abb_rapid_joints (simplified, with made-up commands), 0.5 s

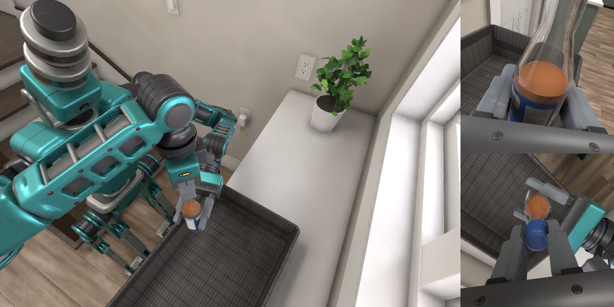R joints 126 15 -89 75 -58 108 -164, 420 -40 1189, 0 0 -100, -77 64 0, 26. L joints 51 31 -47 119 -104 44 -7, 426 -58 1067, 25 -94 -22, -97 -25 0, 50. Torso joints 155. Camera 620 -225 1606, -30 56 -77, 87 49 1
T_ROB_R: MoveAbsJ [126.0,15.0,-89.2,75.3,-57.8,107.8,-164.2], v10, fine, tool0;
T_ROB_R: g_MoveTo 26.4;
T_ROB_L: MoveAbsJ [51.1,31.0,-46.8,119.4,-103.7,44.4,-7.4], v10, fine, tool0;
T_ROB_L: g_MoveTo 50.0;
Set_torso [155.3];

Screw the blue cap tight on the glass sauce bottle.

T_ROB_R: MoveAbsJ [128.6,15.0,-93.2,75.3,-54.8,105.6,-138.1], v40, fine, tool0;
T_ROB_R: g_MoveTo 0.5;
T_ROB_L: MoveAbsJ [51.0,31.1,-46.7,119.4,-103.6,44.4,-7.5], v10, fine, tool0;
T_ROB_L: g_MoveTo 40.4;
